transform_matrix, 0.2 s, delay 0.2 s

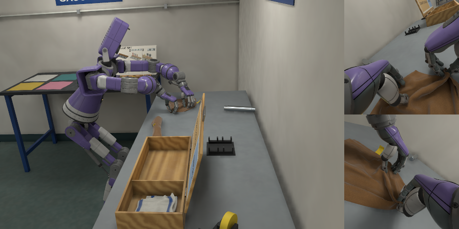R 537 -80 874, 3 0 -100, 100 0 3, 2, tips 15 39 123, 21 56 125, 5 57 125, -13 58 122. L 628 0 876, -6 -18 -98, -72 69 -8, 24, tips 15 -27 124, 21 -66 126, 4 -66 125, -13 -67 121. Base. Camera 795 -2041 1628, -12 92 -37, 99 11 -6
right matrix: 0.001 0.999 0.033 0.537 1.000 -0.001 0.001 -0.080 0.001 0.033 -0.999 0.874; gripper: 0.002; thumb: 0.015 0.039 0.123; index: 0.021 0.056 0.125; middle: 0.005 0.057 0.125; ring: -0.013 0.058 0.122
left matrix: -0.692 -0.719 -0.062 0.628 -0.701 0.690 -0.181 0.000 0.172 -0.082 -0.982 0.876; gripper: 0.024; thumb: 0.015 -0.027 0.124; index: 0.021 -0.066 0.126; middle: 0.004 -0.066 0.125; ring: -0.013 -0.067 0.121
base: 0.000 0.000 0.000

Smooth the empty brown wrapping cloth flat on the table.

right matrix: 0.001 0.995 0.104 0.540 1.000 -0.001 0.001 -0.080 0.001 0.104 -0.995 0.873; gripper: 0.025; thumb: 0.015 0.025 0.124; index: 0.021 0.064 0.125; middle: 0.004 0.064 0.126; ring: -0.013 0.064 0.122
left matrix: -0.692 -0.719 -0.062 0.628 -0.701 0.690 -0.181 0.000 0.173 -0.082 -0.982 0.874; gripper: 0.025; thumb: 0.014 -0.027 0.124; ring: -0.013 -0.067 0.122
